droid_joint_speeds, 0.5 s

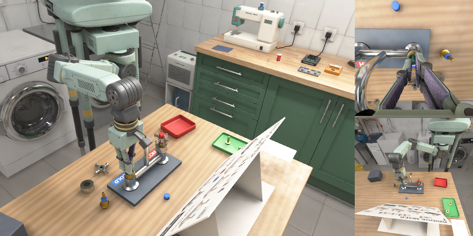R joints 66 113 -87 77 -69 98 -4, 747 -239 98, 0 -1 -100, 29 -96 1, 7. Torso joints 599. Base. Camera 1291 -498 681, -65 52 -56, 59 80 6

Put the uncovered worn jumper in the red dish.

[-0.05, 0.15, 0.10, -0.14, 0.10, 0.17, -0.02, 1.00, 0.000, 0.000, 0.000, 0.000]
